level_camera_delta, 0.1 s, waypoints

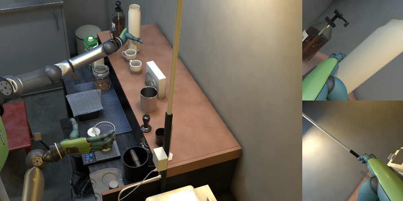R -167 931 897, 43 -10 90, 89 -11 -44, 96, tips 15 -36 106, 21 130 107, 4 131 108, -13 131 105, -31 125 83. L -16 1091 1760, 98 3 19, 19 7 -98, 96, tips 15 36 106, 21 -129 107, 4 -129 109, -12 -129 105, -30 -124 85. Camera 2243, 2 67 74, 100 -3 0

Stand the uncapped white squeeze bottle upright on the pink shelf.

Rt499500500i500500500m500500500r500500500l500500500 L482498496t500500500i500501501m500499499r500499499l500500500
